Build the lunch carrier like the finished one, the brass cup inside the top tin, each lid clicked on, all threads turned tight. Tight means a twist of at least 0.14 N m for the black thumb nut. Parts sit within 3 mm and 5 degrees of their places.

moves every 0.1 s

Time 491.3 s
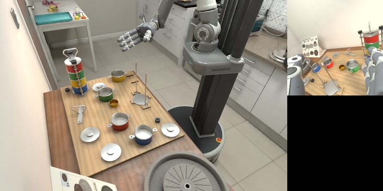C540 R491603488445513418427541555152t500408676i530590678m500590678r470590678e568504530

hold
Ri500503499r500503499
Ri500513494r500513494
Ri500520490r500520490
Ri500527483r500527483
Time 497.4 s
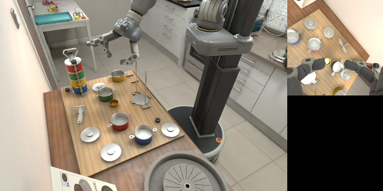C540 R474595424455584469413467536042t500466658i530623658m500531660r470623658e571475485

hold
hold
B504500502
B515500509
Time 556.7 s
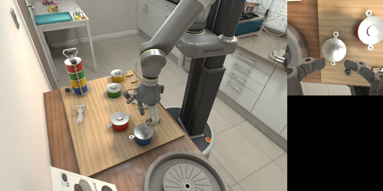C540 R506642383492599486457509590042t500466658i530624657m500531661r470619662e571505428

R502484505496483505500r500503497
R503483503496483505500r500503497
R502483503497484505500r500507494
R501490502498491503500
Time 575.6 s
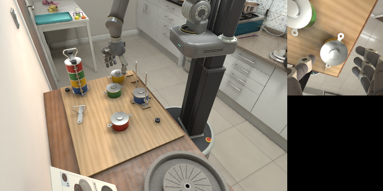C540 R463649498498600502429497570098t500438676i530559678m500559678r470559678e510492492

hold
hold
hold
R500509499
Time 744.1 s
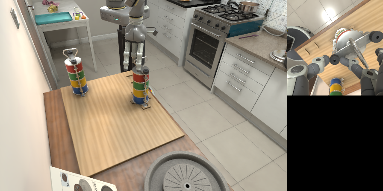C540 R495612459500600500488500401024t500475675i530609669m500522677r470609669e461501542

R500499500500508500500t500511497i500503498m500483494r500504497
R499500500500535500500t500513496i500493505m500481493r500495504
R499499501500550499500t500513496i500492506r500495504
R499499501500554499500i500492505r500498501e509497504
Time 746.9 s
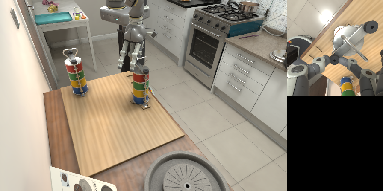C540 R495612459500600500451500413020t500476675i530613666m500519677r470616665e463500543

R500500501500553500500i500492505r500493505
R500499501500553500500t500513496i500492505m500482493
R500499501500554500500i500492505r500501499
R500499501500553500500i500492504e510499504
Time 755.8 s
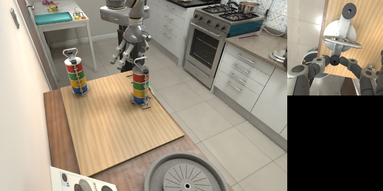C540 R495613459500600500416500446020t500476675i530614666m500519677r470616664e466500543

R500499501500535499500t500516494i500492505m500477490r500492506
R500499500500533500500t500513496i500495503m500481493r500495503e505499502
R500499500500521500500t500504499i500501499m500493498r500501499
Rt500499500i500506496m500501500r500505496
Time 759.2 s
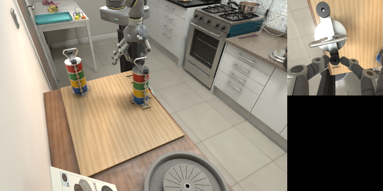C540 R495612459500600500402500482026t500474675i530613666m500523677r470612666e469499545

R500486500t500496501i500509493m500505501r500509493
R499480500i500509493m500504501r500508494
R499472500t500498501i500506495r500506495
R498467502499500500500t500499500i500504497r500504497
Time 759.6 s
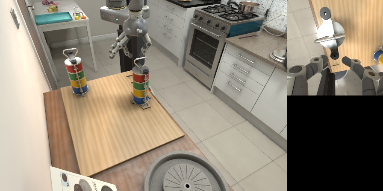C540 R495604459500600499402500482035t500469676i530622659m500528678r470622659e469497547

R491464508494499498500
R482464515488498497500t500496500m500504500
R475468521485497496500t500488500m500512500
R472475524484497496500
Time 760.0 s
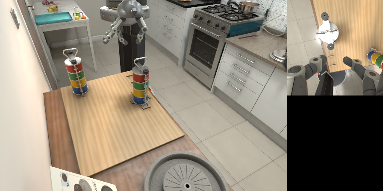C540 R488588465504599484402501479044t500465676i530625657m500533678r470624657e462482564

R470482525484498496500
R470486526485498497500
R472488524487498497500
R477490520490499498500
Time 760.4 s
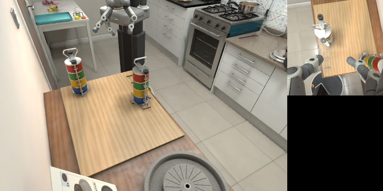C540 R475581475510592461403501475059t500458676i530625657m500540678r470624657e456472588

R486495511495500499500
hold
hold
hold
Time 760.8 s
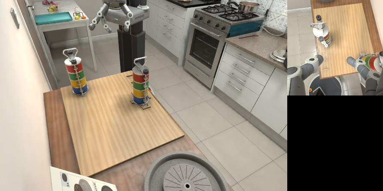C540 R472580478511590457403500475059t500457676i530625657m500540678r470624657e455470593

hold
hold
hold
hold
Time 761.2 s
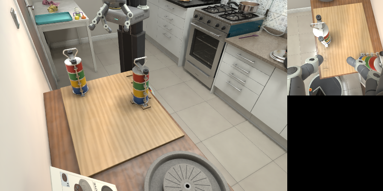C540 R472580478511590457403500475059t500457676i530625657m500540678r470624657e455470593

hold
hold
hold
hold
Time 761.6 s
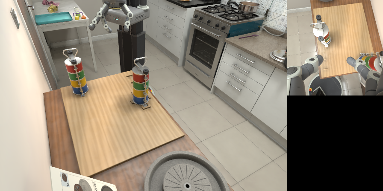C540 R472580478511590458403500475059t500457676i530625657m500540678r470624657e455470593

hold
hold
hold
hold
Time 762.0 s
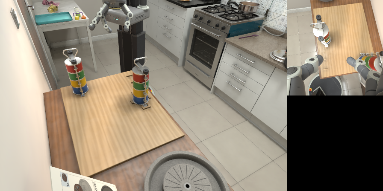C540 R472580478511590457403500475059t500457676i530625657m500540678r470624657e455470593

done
